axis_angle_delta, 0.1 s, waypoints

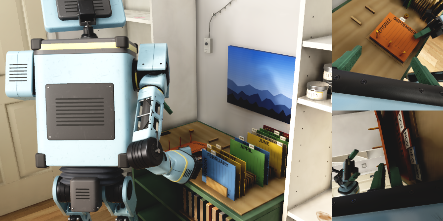R 178 -336 58, 96 23 -18, -16 -13 -98, 12. L 356 -246 177, -30 -65 -70, -91 41 1, 110. Base. Camera -1315 -407 817, 94 8 -34, 8 -100 -4

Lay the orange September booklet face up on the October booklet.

right position: 0.0 0.2 0.0; rotation: 0.74 -0.67 0.03 0.7
left position: 0.1 0.0 0.0; rotation: 0.68 -0.69 0.26 0.5
base: 0.0 0.0 0.0
